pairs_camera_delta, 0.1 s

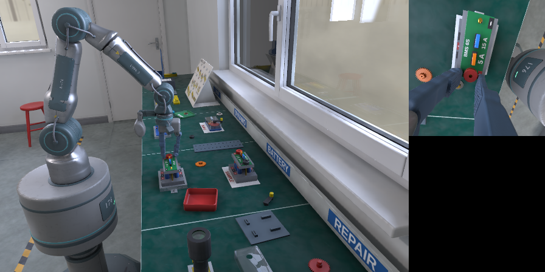R -157 73 1220, -3 92 39, -100 0 -9, 30. Base. Camera 629, -5 -92 -39

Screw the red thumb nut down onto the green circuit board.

position x=-1 y=+3 z=-8 rotation rx=-2.0 ry=-28.0 rz=-11.9 | base forward=+0 left=+0 turn_left=+0.0
